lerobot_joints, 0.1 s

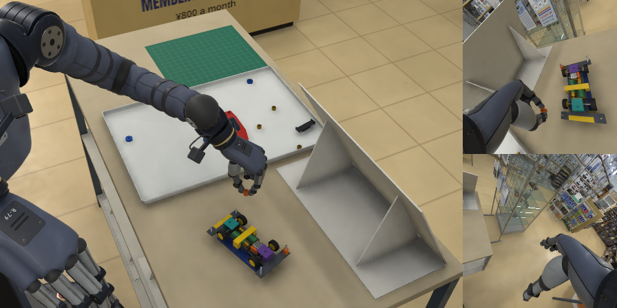R joints 112 52 -75 118 84 -97 65, 472 -189 468, 0 0 -100, 100 0 0, 96, tips 15 -12 123, 21 106 124, 4 106 125, -13 107 122, -28 104 102. L joints -2 44 -5 118 25 -74 33, 472 346 88, 0 0 -100, -99 -16 0, 1, tips 15 -34 124, 16 -56 126, 7 -45 63, -10 -42 56, -22 -42 51. Torso joints 735. Base. Camera 789 -418 1010, -30 65 -70, 91 42 0
{"right_j1.pos": 112.4, "right_j2.pos": 52.0, "right_j3.pos": -74.8, "right_j4.pos": 118.1, "right_j5.pos": 83.7, "right_j6.pos": -97.4, "right_j7.pos": 64.5, "right_grip.pos": 100, "right_thumb_x.pos": 14.9, "right_thumb_y.pos": -12.1, "right_thumb_z.pos": 123.1, "right_index_x.pos": 21.1, "right_index_y.pos": 105.7, "right_index_z.pos": 124.2, "right_middle_x.pos": 3.9, "right_middle_y.pos": 106.3, "right_middle_z.pos": 125.3, "right_ring_x.pos": -12.5, "right_ring_y.pos": 106.7, "right_ring_z.pos": 121.6, "right_little_x.pos": -28.1, "right_little_y.pos": 104.4, "right_little_z.pos": 102.2, "left_j1.pos": -1.5, "left_j2.pos": 43.7, "left_j3.pos": -5.3, "left_j4.pos": 118.4, "left_j5.pos": 25.1, "left_j6.pos": -74.2, "left_j7.pos": 33.1, "left_grip.pos": 1, "left_thumb_x.pos": 14.7, "left_thumb_y.pos": -34.3, "left_thumb_z.pos": 123.7, "left_index_x.pos": 16.1, "left_index_y.pos": -55.7, "left_index_z.pos": 125.5, "left_middle_x.pos": 6.6, "left_middle_y.pos": -45.3, "left_middle_z.pos": 62.6, "left_ring_x.pos": -10.0, "left_ring_y.pos": -42.1, "left_ring_z.pos": 56.3, "left_little_x.pos": -21.8, "left_little_y.pos": -42.1, "left_little_z.pos": 51.1, "t1.pos": 734.5, "forward.pos": 0.0, "left.pos": 0.0, "turn_left.pos": 0.0}

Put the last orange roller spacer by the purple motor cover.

{"right_j1.pos": 112.3, "right_j2.pos": 52.0, "right_j3.pos": -74.8, "right_j4.pos": 118.1, "right_j5.pos": 83.7, "right_j6.pos": -97.4, "right_j7.pos": 64.5, "right_grip.pos": 100, "right_thumb_x.pos": 14.9, "right_thumb_y.pos": -12.0, "right_thumb_z.pos": 123.1, "right_index_x.pos": 21.1, "right_index_y.pos": 105.6, "right_index_z.pos": 124.3, "right_middle_x.pos": 3.9, "right_middle_y.pos": 106.3, "right_middle_z.pos": 125.3, "right_ring_x.pos": -12.6, "right_ring_y.pos": 106.7, "right_ring_z.pos": 121.6, "right_little_x.pos": -28.1, "right_little_y.pos": 104.4, "right_little_z.pos": 102.2, "left_j1.pos": 7.5, "left_j2.pos": 36.8, "left_j3.pos": -13.3, "left_j4.pos": 115.7, "left_j5.pos": 18.0, "left_j6.pos": -79.8, "left_j7.pos": 36.4, "left_grip.pos": 0, "left_thumb_x.pos": 15.9, "left_thumb_y.pos": -42.3, "left_thumb_z.pos": 121.8, "left_index_x.pos": 17.1, "left_index_y.pos": -46.6, "left_index_z.pos": 122.6, "left_middle_x.pos": 6.6, "left_middle_y.pos": -45.2, "left_middle_z.pos": 62.4, "left_ring_x.pos": -10.5, "left_ring_y.pos": -41.6, "left_ring_z.pos": 56.8, "left_little_x.pos": -21.2, "left_little_y.pos": -41.4, "left_little_z.pos": 51.2, "t1.pos": 734.5, "forward.pos": 0.1, "left.pos": 0.1, "turn_left.pos": 0.0}
